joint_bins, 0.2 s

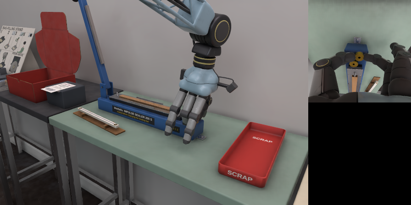R joints 83 71 53 72 129 -66 -17, 530 -652 53, 2 11 -99, -98 18 0, 19, tips 0 -23 158, 30 95 176, 0 20 160, -30 94 176. Torso joints 531. Base. Camera -168 -847 382, 85 40 -35, 43 -90 0

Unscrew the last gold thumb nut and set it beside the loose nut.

128 128 128 128 128 128 128 35 128 126 128 128 128 128 128 131 129 128 128 128 128 128 128 128
